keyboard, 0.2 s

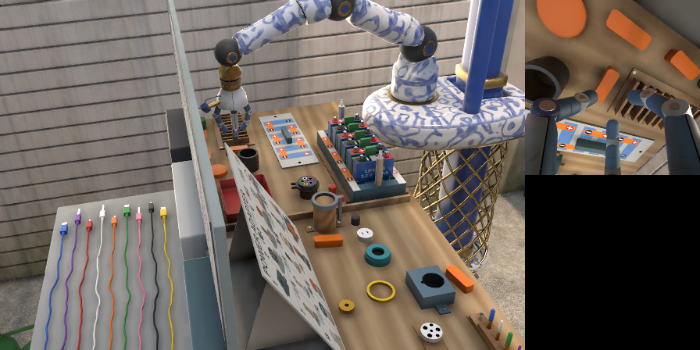R -122 761 1426, -2 99 12, -14 -12 98, 43, tips 0 -30 146, 26 15 147, -25 15 146. Base. Camera 838, -3 54 84, 100 5 0

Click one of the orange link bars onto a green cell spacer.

> d1 f4
